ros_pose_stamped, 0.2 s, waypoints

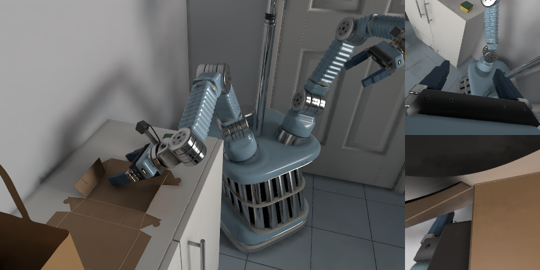R 273 -702 18, -60 -61 -52, 71 -70 0, 88. L 350 70 164, -31 -78 -54, -95 28 13, 94. Camera 950 -808 593, -72 38 -58, 47 88 -1
right_pose: {position: {x: 0.2726, y: -0.7016, z: 0.0183}, orientation: {x: 0.803, y: 0.336, z: -0.453, w: 0.191}}
right_gripper: {position: 0.0875}
left_pose: {position: {x: 0.3496, y: 0.0697, z: 0.1644}, orientation: {x: 0.550, y: -0.684, z: 0.237, w: 0.416}}
left_gripper: {position: 0.0940}

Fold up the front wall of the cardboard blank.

right_pose: {position: {x: 0.2694, y: -0.6952, z: 0.0283}, orientation: {x: 0.835, y: 0.317, z: -0.378, w: 0.242}}
right_gripper: {position: 0.0778}
left_pose: {position: {x: 0.3487, y: 0.0680, z: 0.1644}, orientation: {x: 0.551, y: -0.684, z: 0.237, w: 0.416}}
